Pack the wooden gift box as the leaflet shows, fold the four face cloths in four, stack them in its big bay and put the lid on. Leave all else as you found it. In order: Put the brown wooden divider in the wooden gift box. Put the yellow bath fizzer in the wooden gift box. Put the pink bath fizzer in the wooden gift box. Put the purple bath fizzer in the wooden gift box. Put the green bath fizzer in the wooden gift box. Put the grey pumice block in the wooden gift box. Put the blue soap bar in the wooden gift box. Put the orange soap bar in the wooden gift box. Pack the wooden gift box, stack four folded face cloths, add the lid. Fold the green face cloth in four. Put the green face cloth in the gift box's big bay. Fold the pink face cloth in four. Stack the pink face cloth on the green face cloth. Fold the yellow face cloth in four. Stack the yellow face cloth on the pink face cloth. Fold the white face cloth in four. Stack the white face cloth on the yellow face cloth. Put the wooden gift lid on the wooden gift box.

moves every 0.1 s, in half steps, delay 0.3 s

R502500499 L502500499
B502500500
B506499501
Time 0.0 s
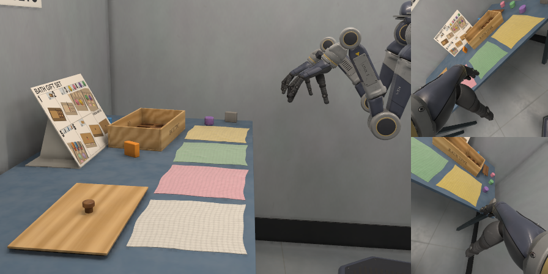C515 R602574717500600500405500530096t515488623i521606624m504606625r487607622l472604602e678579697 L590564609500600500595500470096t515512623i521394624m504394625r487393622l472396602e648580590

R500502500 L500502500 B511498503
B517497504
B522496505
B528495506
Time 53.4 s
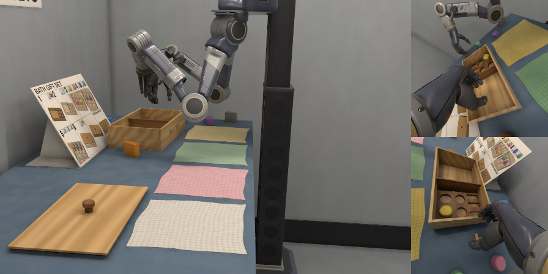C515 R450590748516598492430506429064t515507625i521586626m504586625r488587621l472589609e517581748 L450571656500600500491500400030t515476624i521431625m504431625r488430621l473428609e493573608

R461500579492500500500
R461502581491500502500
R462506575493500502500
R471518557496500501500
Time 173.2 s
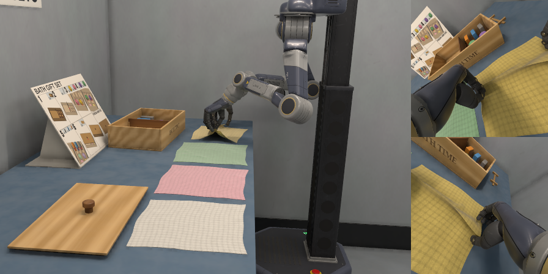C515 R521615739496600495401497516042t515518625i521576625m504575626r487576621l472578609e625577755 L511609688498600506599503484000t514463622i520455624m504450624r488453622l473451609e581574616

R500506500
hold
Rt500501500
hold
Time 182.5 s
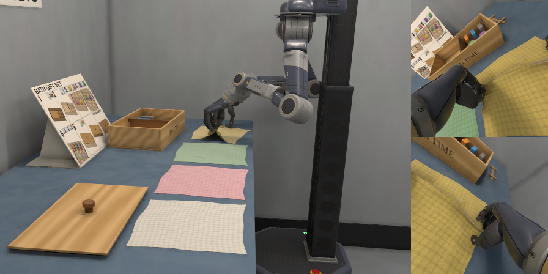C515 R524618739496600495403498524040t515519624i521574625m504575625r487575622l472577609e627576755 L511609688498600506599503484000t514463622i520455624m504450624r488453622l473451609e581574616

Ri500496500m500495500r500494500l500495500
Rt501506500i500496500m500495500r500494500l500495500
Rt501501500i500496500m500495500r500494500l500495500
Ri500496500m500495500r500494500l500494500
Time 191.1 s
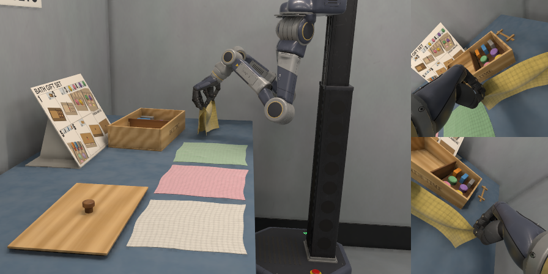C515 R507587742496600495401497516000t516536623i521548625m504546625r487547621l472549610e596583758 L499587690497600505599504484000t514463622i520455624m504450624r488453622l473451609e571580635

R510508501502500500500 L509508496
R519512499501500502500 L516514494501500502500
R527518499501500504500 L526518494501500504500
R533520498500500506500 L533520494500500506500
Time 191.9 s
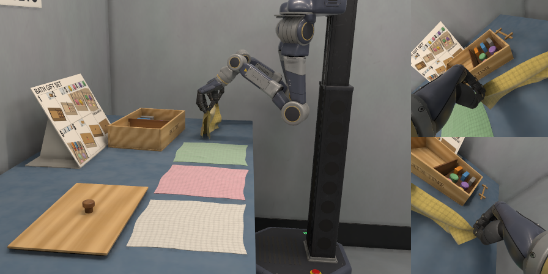C515 R513590741493600496402494516000t516536623i521548625m504546625r487547621l472549610e606582757 L504591689495600506598506483000t514463622i520455624m504450624r488453622l473451609e591583652

R535526492500500506500 L537528493500500506500e574464511
R534526494500500506500 L534528494500498506500e564468494
R534528494500500506500 L533528494500498506500e557470486
R533528494500500506500 L533528494500500506500e553468485
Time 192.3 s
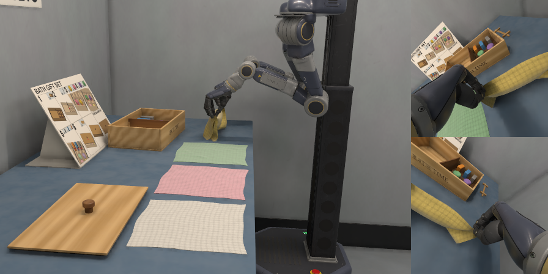C515 R520596740488599497402489516000t516536623i521548625m504546625r487547621l472549610e622578756 L511595687489599507598512483000t514463622i520455624m504450624r488453622l473451609e614576666

R533528494502500507500 L533528494501500504500e551464493
R530530495502500507500 L530528495501500504500
R528530497500500506500 L528528495500500506500
R526530496500500506500 L528530495500500506500
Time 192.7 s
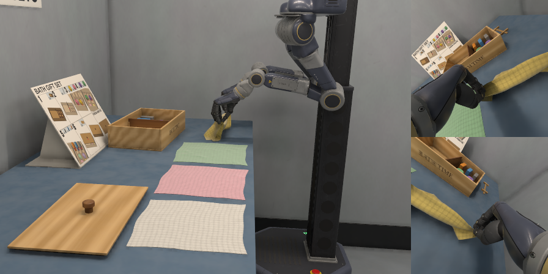C515 R527601739484599497403484516000t516536623i521548625m504546625r487547621l472549610e636571757 L519601686484599507597517484000t514463622i520455624m504450624r488453622l473451609e627569664

R526528494500500506500 L526530496502500507500
R526528494501500504500 L524528496
R524526496501500504500 L524528496501500504500
R521526497501500504500 L521524497501500504500
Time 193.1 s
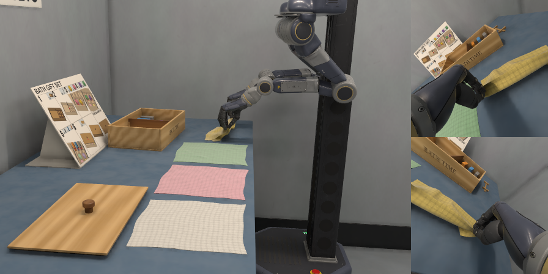C515 R534607738479598498404479516000t516536623i521548625m504546625r487547621l472549610e646563756 L525607685480598508597521484000t514463622i520455624m504450624r488453622l473451609e636561663

R519522499501500504500 L519522497
R515518498 L516520496500500502500
R511514497 L511514499
R507510498 L506510500
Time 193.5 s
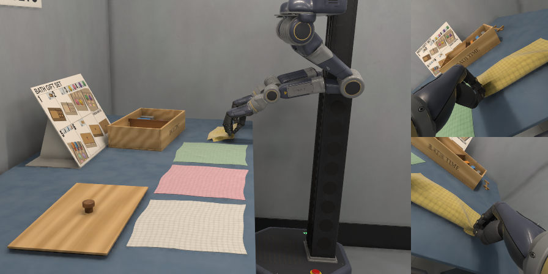C515 R539613737475597499404476516000t516536623i521548625m504546625r487547621l472549610e652557753 L530613684477597509596525484000t514463622i520455624m504450624r488453622l473451609e641556660

hold
hold
R500502500
hold
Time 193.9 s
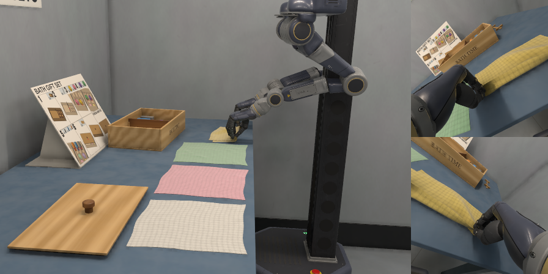C515 R541616737474597499405475516000t516536623i521548625m504545625r487547621l472549610e654554750 L532616684476597509595526484000t514463622i520455624m504450624r488453622l473451609e643554659

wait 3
R498504501
hold
R500502502
hold
hold
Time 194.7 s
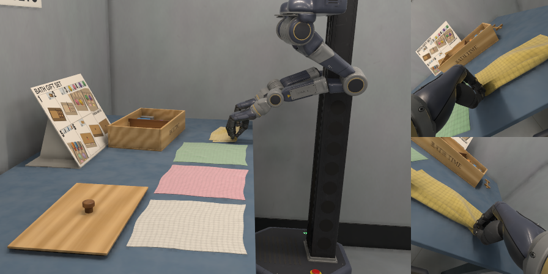C515 R541616737474597499405475516000t516536623i521548625m504545625r487547621l472549610e654554750 L532616684476597509595525484000t514463622i520455624m504450624r488453622l473451609e643554659

Rt503530486i497481490m501492495 Lt503481493
Rt502522491i499489494m500498497r500505501l499504500 Lt502487496i500505497m500500499r499496500l499496501
Rt500506498i500505500m500511500r500511501l499511500 Lt501499500i501491502m500491501r499487500l498487501
Rt499492502i499515501m500518502r500513500l500517500 Lt501508502i501482502m500486501r500484500l499485501
Rt499488502i497518501m501518501r500515500l500512500 Lt500512503i501482501m500487501r501489500l501486499
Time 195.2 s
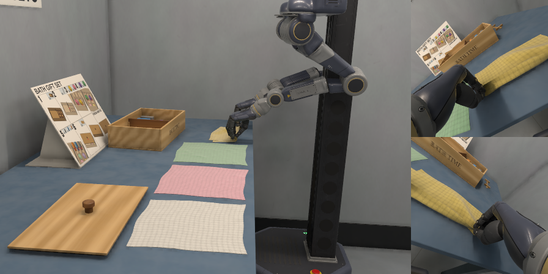C515 R541616737474597499405475516000t515537623i522548625m503545624r487547621l472549610e654554750 L532616684476597509595525484000t514463622i520455624m504450624r488453622l473451609e643554659

Rt500487503i498514500m501512501r500509500l500507500 Lt500510502i500487500r501492500l502494499
Rt500495501i498506500m501505500r500506500l501504500 Lt500504501r500496500l501496499
Ri499500500m500501500 Li499499500
hold
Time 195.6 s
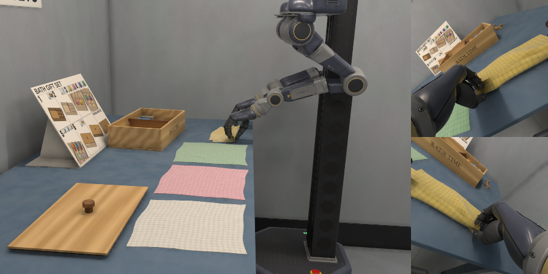C515 R541616737474597499405475516017t515531624i522563626m504563625r487563622l471565610e654554750 L532616684476597509595525484018t515470624i522437626m504436625r488438622l472435610e643554659

Lm500501500
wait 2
R500500500t500493500i500508500m500507500r500507500l500508500 L500496500t500508500i500492500m500492500r500492500l500492500
R500498500t500489500i500512500m500511500r500511500l500511500 L500490500t500511500i500488500m500488500r500489500l500488500
R500494500l500510499 L500484500r500490500l500490500
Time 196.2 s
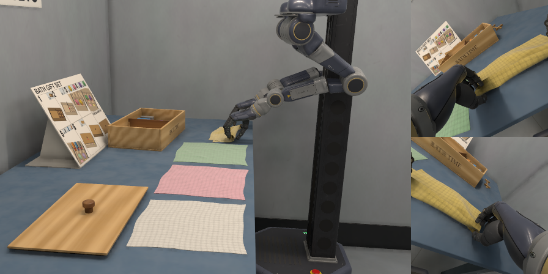C515 R541616737474597499405475516022t515528625i521565626m504566625r487566622l472568610e654554750 L532616684476597509595525484022t515472625i521435625m504435625r487434622l473432609e643554659

R500492500 L500480500
R500492500 L500478502500504500500
R500492500 L497480503498510500500
R500492498 L490482508497518497500
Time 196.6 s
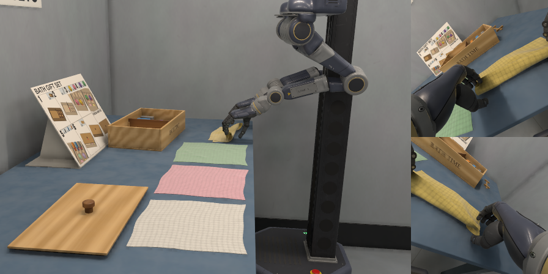C515 R541615737474597499405475516043t515518625i521576626m504576625r487576622l472578609e654554750 L533613684476597509595526484043t515482625i521424625m504424625r487424622l473421609e644553660

R500492498 L486484513495526495500
R498492500 L484484514495530495500
R498492500 L484484514493530494500
R500492502 L485484517493530494500
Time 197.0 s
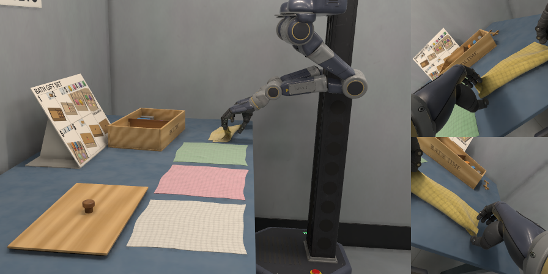C515 R541612737474597499405475516045t515517625i521577626m504577625r487577622l472579609e654553751 L531608686479597510593523471045t515483625i521423625m504423625r487423622l473421609e640558651

R499492504 L485486519493532494500
R498488510500498498500 L485484517495532495500
R492484515501494496500 L485484517495530495500
R491480520501492494500 L485484517493530494500
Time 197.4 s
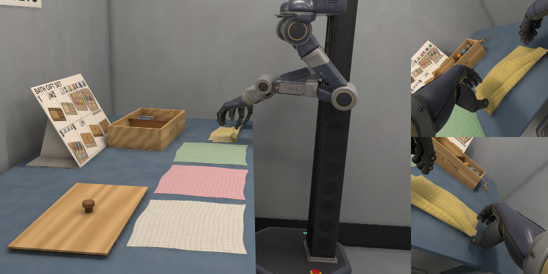C515 R541610737474597499405475516045t515517625i521577626m504577625r487577622l472579609e654553751 L528604689485598509586518452045t515483625i521423625m504423625r487423622l473421609e631566643

R490480524501492494500 L485486517494532492500
R488480524501492494500 L485488517495532495500
R488478524501492494500 L487490519495530497500
R490478524501492494500 L491492520495530497500
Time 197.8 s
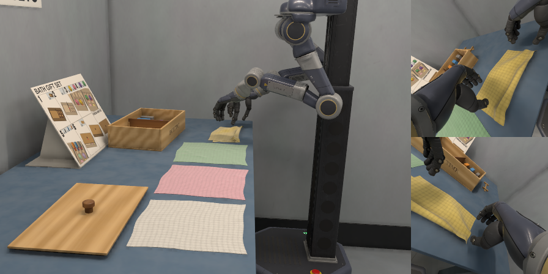C515 R540606740477597499403478511045t515517625i521577626m504577625r487577622l472579609e652556759 L525601692491599508572512432045t515483625i521423625m504423625r487423622l473421609e617575642

R490478524503492495500 L495494521495532497500
R490480524504490493500 L496496522497532497500
R488478524502492492500 L495498519497532497500
R488478522501492494500 L495498519496532499500
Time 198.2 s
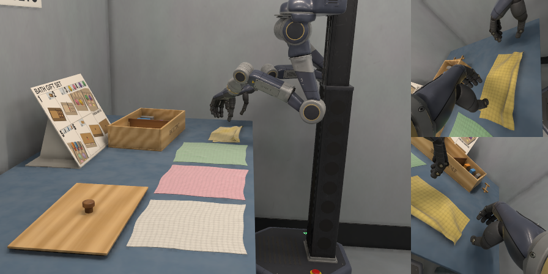C515 R537601746482598498402482505045t515517625i521577626m504577625r487577622l472579609e648559768 L523598696495600505554507416045t515483625i521423625m504423625r487423622l473421609e603580646

R490480522501492494500 L495496521496532499500
R490480524501492494500 L495496521497532497500
R488478524501492494500 L495498521495530497500
R491484518501494494500 L497498518496524499500
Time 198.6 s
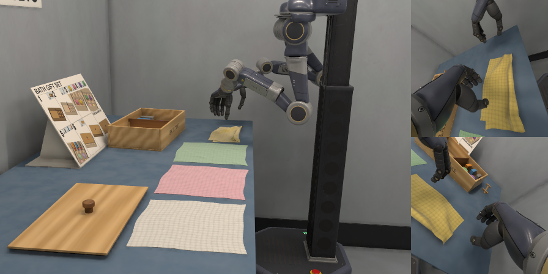C515 R535596751487599499401487498045t515517625i521577626m504577625r487577622l472579609e642564772 L522597701498600503531504405045t515483625i521423625m504423625r487423622l473421609e592583649

R495490513501496496500 L499498512498516500500
R499494506 L501500504500510500500
L500500500500504500500
hold
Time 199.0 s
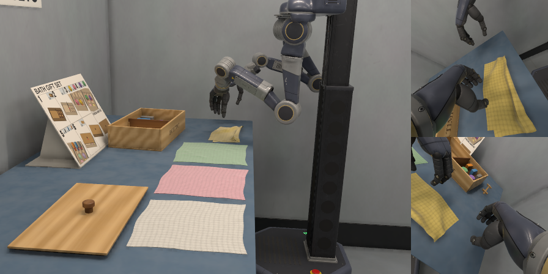C515 R533592756491600499401491492045t515517625i521577626m504577625r487577622l472579609e635569771 L521596705500600500510500401045t515483625i521423625m504423625r487423622l473421609e580583653

hold
L502502500
hold
hold
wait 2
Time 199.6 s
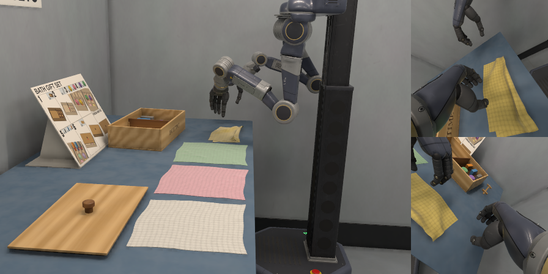C515 R532591756491600499401491492045t515517625i521577626m504577625r487577622l472579609e635570771 L521596706500600500508500400045t515483625i521423625m504423625r487423622l473421609e580583653

R502502500500498500500
R502502499
hold
R500500498
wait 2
